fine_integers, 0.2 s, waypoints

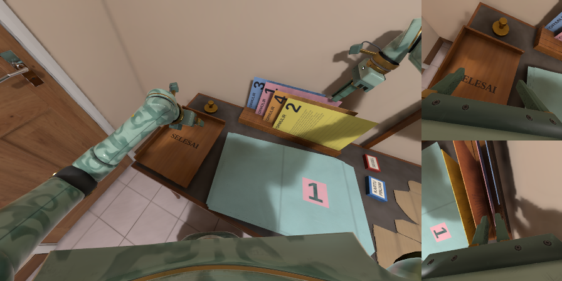R 574 -507 235, 13 23 -96, 86 -51 -1, 15. L 550 68 157, 54 -21 -82, -35 -94 1, 110. Base. Head -3 54. Camera 150 -4 573, 58 -3 -81, -5 -100 0
57403,-50666,23484,-25884,-14774,-3420,1498,55027,6834,15711,28409,-5107,9021,11000,0,0,0,-510,9492

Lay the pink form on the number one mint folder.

57456,-50679,22017,-25921,-14781,-3437,1499,55035,6849,15700,28408,-5106,9017,11000,-5,11,1,-537,9471
